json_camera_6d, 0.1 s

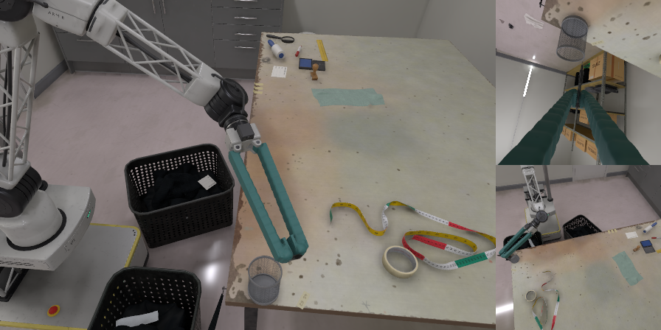R 88 175 672, 36 84 -41, 92 -25 30, 5. Camera 1617, 1 -73 -68
{"arm": {"position": [0.088, 0.175, 0.672], "rotation": [-0.146, 0.488, 0.861, 0.923, -0.246, 0.296], "gripper": 0.005}}

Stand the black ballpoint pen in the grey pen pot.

{"arm": {"position": [0.064, 0.185, 0.659], "rotation": [-0.087, 0.585, 0.807, 0.936, -0.229, 0.267], "gripper": 0.003}}
